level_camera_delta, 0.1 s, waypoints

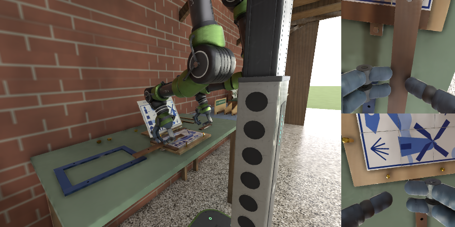R 194 295 980, -13 99 9, -75 -15 64, 14, tips 0 -15 126, 12 16 129, -12 16 129. L -49 287 682, -11 99 5, 76 12 -63, 15, tips 0 17 129, 12 -15 131, -12 -15 131. Base. Camera 358, -1 21 98, 100 3 0

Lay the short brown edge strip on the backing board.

R522501557503501500508t500495503i500503502m500503501 L547501537500504501485t500479485i500517491m500517490 B500500500
